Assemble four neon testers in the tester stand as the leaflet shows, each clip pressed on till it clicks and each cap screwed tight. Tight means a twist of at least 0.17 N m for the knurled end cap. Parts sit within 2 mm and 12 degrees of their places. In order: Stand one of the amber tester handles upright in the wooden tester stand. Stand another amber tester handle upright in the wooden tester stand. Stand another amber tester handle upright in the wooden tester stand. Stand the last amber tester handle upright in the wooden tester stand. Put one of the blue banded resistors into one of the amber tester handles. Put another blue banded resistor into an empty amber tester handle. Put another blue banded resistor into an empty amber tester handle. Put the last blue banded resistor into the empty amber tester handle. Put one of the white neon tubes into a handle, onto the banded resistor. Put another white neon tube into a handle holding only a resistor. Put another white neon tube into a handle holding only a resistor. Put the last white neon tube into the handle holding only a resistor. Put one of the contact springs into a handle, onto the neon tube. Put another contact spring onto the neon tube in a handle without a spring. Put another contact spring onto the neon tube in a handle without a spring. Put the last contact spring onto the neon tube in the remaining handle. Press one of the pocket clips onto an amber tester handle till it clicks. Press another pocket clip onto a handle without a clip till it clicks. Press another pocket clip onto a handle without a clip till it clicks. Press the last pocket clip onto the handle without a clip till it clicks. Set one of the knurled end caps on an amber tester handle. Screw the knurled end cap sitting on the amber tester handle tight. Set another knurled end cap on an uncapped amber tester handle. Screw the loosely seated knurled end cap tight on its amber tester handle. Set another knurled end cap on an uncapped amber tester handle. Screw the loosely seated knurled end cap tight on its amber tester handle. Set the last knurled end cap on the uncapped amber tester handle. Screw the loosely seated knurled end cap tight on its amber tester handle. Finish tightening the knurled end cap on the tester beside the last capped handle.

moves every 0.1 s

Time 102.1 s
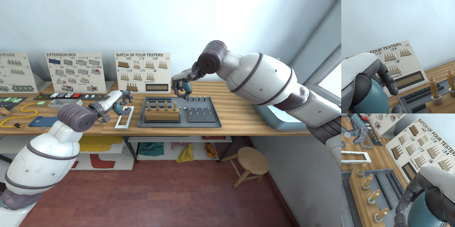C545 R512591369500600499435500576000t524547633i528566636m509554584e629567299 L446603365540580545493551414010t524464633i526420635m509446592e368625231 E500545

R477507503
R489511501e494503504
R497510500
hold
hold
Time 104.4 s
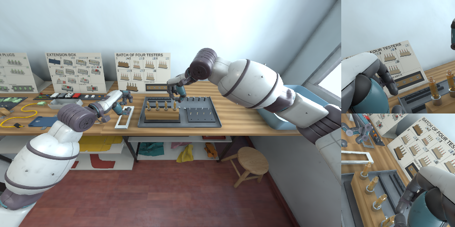C545 R506597370499600500435500576000t524546633i528567636m509554585e624570302 L446603365540580545493551414010t524464633i526420635m509446592e368625231 E500545

R519488504t500493500i499508500m500501504
R529492506t501496500m500500503
R540499509t501499500m500500505
R544508511e525497478
R539524511t500501500e522503478
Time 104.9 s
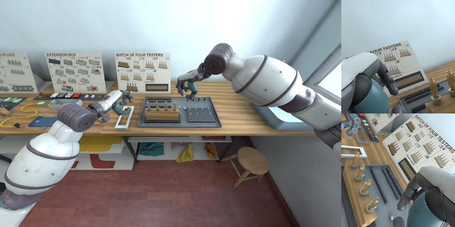C545 R519594373499600500435500576005t524540633i526576636m509554591e633567295 L446603365540580545493551414010t524464633i526420635m509446592e368625231 E500545

R529538510
R520548508
R516548508
R512544505
R508536503
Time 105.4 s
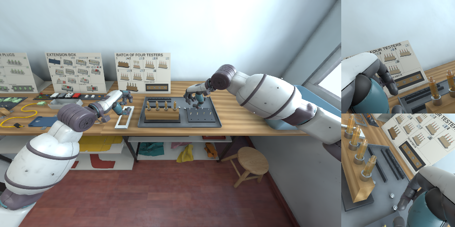C545 R532616378499600499435500576004t524541633i526576636m509555593e638575287 L446603365540580545493551414010t524464633i526420635m509446592e368625231 E500545

R504524501
R500515500e501503497
R499507500
hold
hold
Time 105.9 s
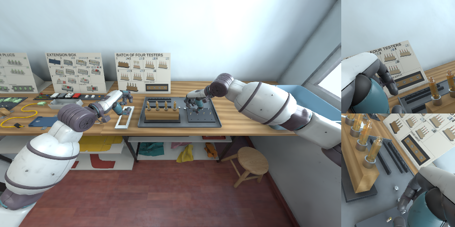C545 R533624378499600500435500576004t524541633i526576636m509555593e638577286 L446603365540580545493551414010t524464633i526420635m509446592e368625231 E500545

hold
R499504499
R497509497
R497512497
R498511498
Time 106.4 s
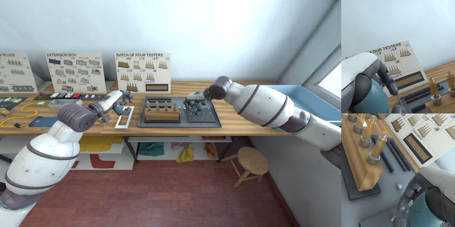C545 R532627377499600500435500576004t524541633i526576636m509555593e638579285 L446603365540580545493551414010t524464633i526420635m509446592e368625231 E500545

R499509500
R499507500
R500504500
hold
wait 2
Rt500503500i501496500
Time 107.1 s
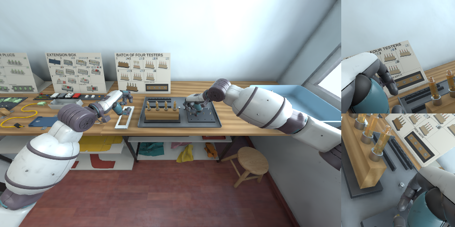C545 R532629377499600500435500576004t524541633i526576636m509555593e638580285 L446603365540580545493551414010t524464633i526420635m509446592e368625231 E500545

Rt500505500i501494500
Ri501494500
Rt500504500i501494500
Rt500503500i501495500
Rt500504500
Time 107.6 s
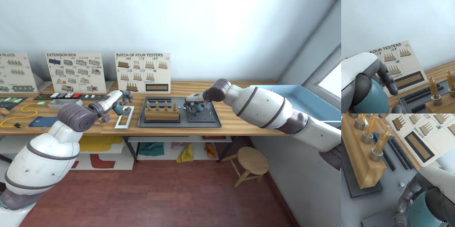C545 R532629377499600500435500576000t524547634i528567636m509555593e638580285 L446603365540580545493551414010t524464633i526420635m509446592e368625231 E500545

Rt500504500
R500499500t500500499i500498499
R500498500t500502498i500496498m500500498
R500497500m500499496
R500492500
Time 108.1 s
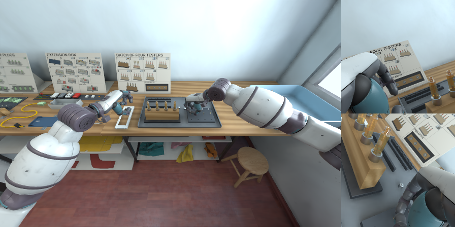C545 R532629377499600500435500576000t524547634i528566636m509554591e638580285 L446603365540580545493551414010t524464633i526420635m509446592e368625231 E500545

R500485500m500500496
R499475500m500500496
R498465499m500500496
R495456498e501481509
R491451496m500501498e499479511
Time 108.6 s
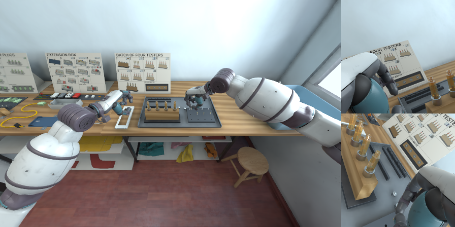C545 R531615377499600500435499576000t524547634i528566636m509554585e638575287 L446603365540580545493551414010t524464633i526420635m509446592e368625231 E500545

R486449494e495480514
R483449493e493481515
R476456493
R465467494
R454481495
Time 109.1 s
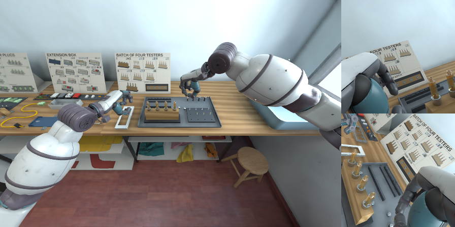C545 R520592374499600500435499576000t524547634i528566636m509555584e633566296 L446603366540580545493551414010t524464633i526420635m509446592e368625232 E500545

R448493496
R446499496e464501528
R446501496e462501527
R446500496e462501525
R446500496e459502524
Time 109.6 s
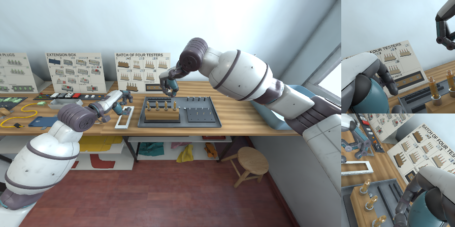C545 R494590371500600499435500576000t524547634i528566636m509555584e614567310 L446603365540580545493551414010t524464633i526420635m509446592e368625232 E500545

R448501497e459502522
R451502497e461502519
R458502497e466501515
R468503497
R479506498
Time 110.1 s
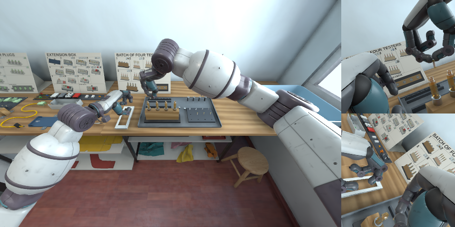C545 R471591370500600499435501576000t524547634i528566636m509555584e596567319 L446603365540580545493551414010t524464633i526420635m509446592e368625232 E500545

R490509499
R497509500
R500505500
hold
hold
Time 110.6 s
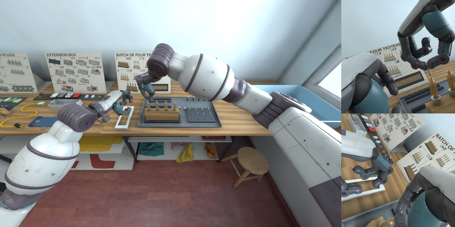C545 R468594370500600500435500576000t524547634i528566636m509555584e593569319 L446603365540580545493551414010t524464633i526420635m509446592e368625232 E500545

hold
R500502500
R500504500
R500506500
R500506500
R500506500
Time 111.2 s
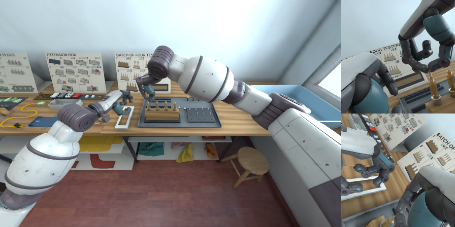C545 R468596369500600500435500576000t524547634i528566636m509555584e594570319 L446603365540580545493551414010t524464633i526420635m509446592e368625231 E500545

R500505500
R500503500
hold
hold
Ri501498499
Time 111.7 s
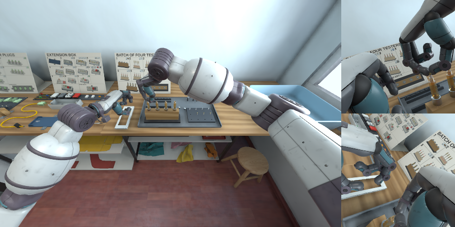C545 R468597369500600500435500576000t524547634i528566636m509555584e594571318 L446603365540580545493551414010t524464633i526420635m509446592e368625231 E500545

R500498501t500501500i500499500
R500497501t500499500i500501500
R501496500
R505493499t500498500i499503500m500500502
R512490500t500495500i499507500m500499505
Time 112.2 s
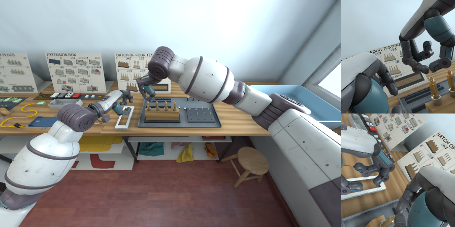C545 R469596370500600500435500576000t524546634i528567636m509555584e594570318 L446603365540580545493551414010t524464633i526420635m509446592e368625231 E500545

R525491502t500492499i499509499m500499506
R538495503t500495499m500500506e532495488
R549497504t500498500e541495482
R556497504t501501500m500500503e545496478
R558498504e545497475
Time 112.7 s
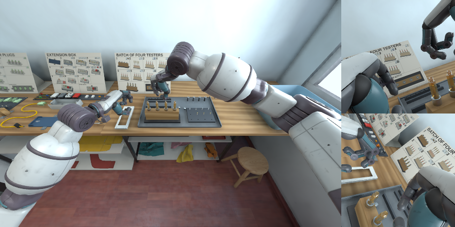C545 R488593371499600500435499576005t524540633i527576635m509554592e610568312 L446603365540580545493551414010t524464633i526420635m509446592e368625231 E500545

R558499504t500501500e544497473
R558497505e541495472
R558499505e540495471
R557505505e537497470
R554514506e533501470
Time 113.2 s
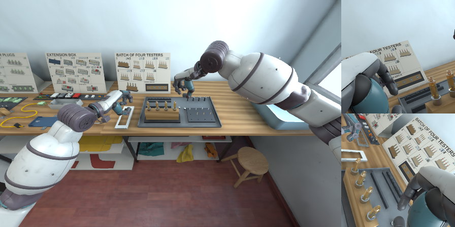C545 R515592373499600500435499576004t524541633i527576635m509554593e631566297 L446603365540580545493551414010t524464633i526420635m509446592e368625231 E500545

R548527507e527506471
R541538508e522510473
R536544508
R533546508
R527543506
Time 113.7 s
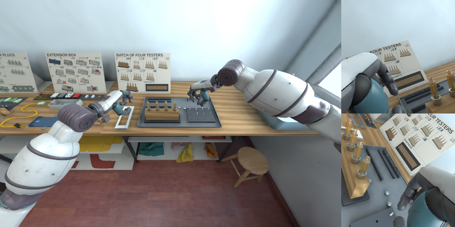C545 R538611378499600499435500576004t524541633i527576635m509554593e642572284 L446603365540580545493551414010t524464633i526420635m509446592e368625231 E500545

R519537504
R509527502
R502518500
R500509500
R500503500
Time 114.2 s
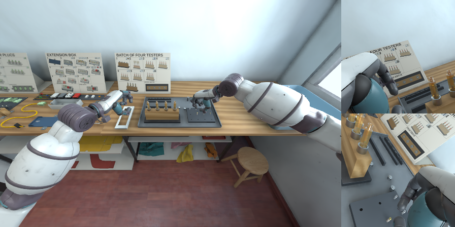C545 R543624378499600499435500576004t524541633i527576635m509554593e644576280 L446603365540580545493551414010t524464633i526420635m509446592e368625231 E500545

hold
hold
R498504498
R497509497
R497512497e500502499
R498511498e501501499
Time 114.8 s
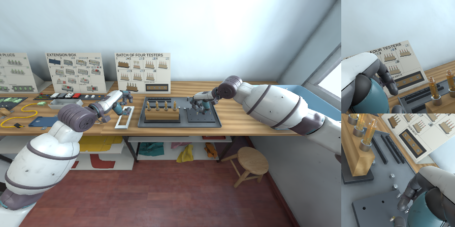C545 R543626378499600500435500576004t524541633i527576635m509554593e643577280 L446603365540580545493551414010t524464633i526420635m509446592e368625231 E500545

R499509500
R499507500
R500504500
hold
hold
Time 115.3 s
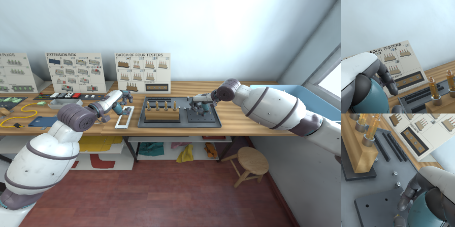C545 R542629377499600500435500576004t524541633i527576635m509554593e643577279 L446603365540580545493551414010t524464633i526420635m509446592e368625232 E500545

hold
Rt500503500i500497500
Rt500505500i500495500
hold
Rt500504500i501495500
Rt500503500i501495500
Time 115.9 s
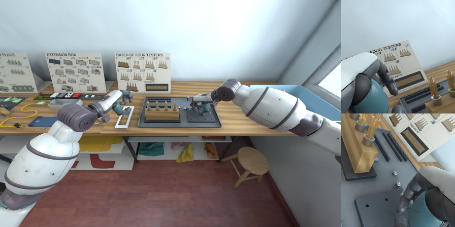C545 R542629377499600500435500576000t524546633i527570635m509554593e643577280 L446603365540580545493551414010t524464633i526420635m509446592e368625232 E500545

Rt500503500i501495500
Rt500503500i500496500
Rt500504500
Rt500501499i500499499m500500499
R500500500t501502498i501497498m500500497
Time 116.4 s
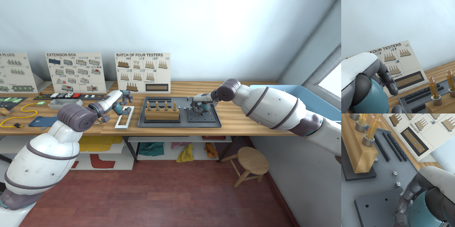C545 R542629377499600500435500576000t524548634i527567636m509554592e643577280 L446603365540580545493551414010t524464633i526420635m509446592e368625232 E500545

R500498500m500499496
R500497500t501503498i501496498m500500496
R500492500m500500496
R500485500
R498473500m500500496
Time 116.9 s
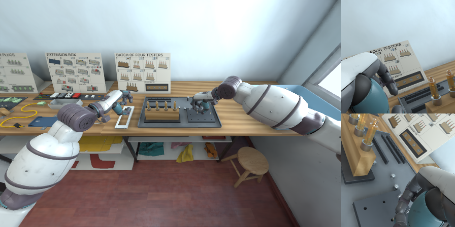C545 R542625377499600500435500576000t524548633i528566636m509554586e644576280 L446603365540580545493551414010t524464633i526420635m509446592e368625231 E500545

R495463499
R488456497
R479454496500500500500e493484516
R471453495e489485520
R468454494e485485523
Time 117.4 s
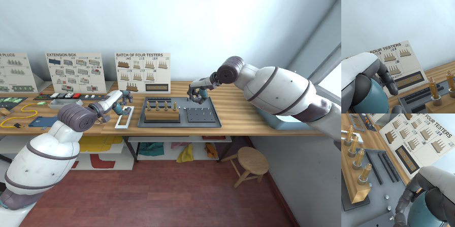C545 R535605376499600500435499576000t524548633i528566636m509554584e641570286 L446603365540580545493551414010t524464633i526420635m509446592e368625232 E500545

R464459493e482486525
R458465494
R452477494
R448489495
R445498495
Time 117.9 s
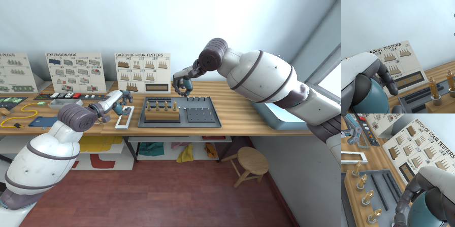C545 R510590372499600500435500576000t524548633i528566636m509554584e628566300 L446603365540580545493551414010t524464633i526420635m509446592e368625232 E500545

R444501495e462503528
R446502495e462502526
R449501496e463502523
R456502496e467503519
R465503497e473503514
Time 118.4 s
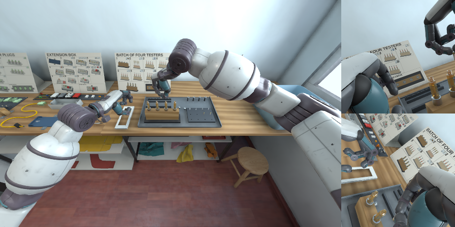C545 R485591370500600500435500576000t524548633i528566636m509554584e609567313 L446603365540580545493551414010t524464633i526420635m509446592e368625232 E500545

R478507498e482504508
R489509499
R497510499
hold
R500501500
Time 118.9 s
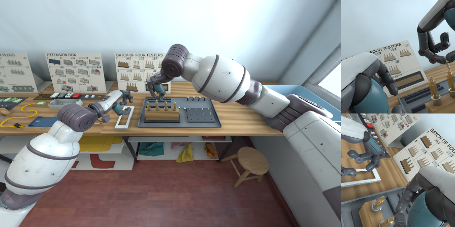C545 R481594370500600500435500576000t524548633i528566636m509554584e604569314 L446603365540580545493551414010t524464633i526420635m509446592e368625231 E500545

hold
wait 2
R500502500
R500505500
R500506500
R500506501
